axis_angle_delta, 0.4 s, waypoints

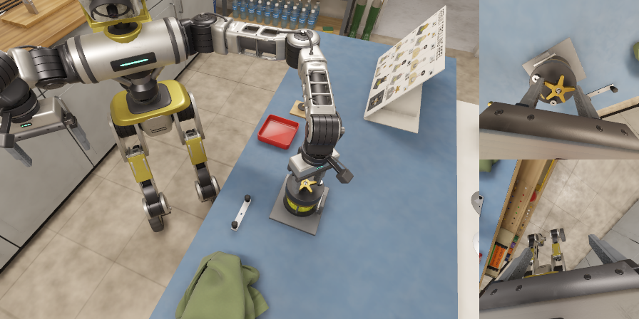R 344 -211 309, 0 0 -100, 0 -100 0, 110. L 535 329 139, 0 0 -100, 6 -100 0, 58. Base. Camera 862 25 793, -57 21 -79, 36 93 -2

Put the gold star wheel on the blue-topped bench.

right position: 0.0 0.0 0.0
left position: -0.2 0.4 0.0; rotation: 0.00 0.00 1.00 50.8; gripper: 5.4
base: 0.0 0.0 0.0
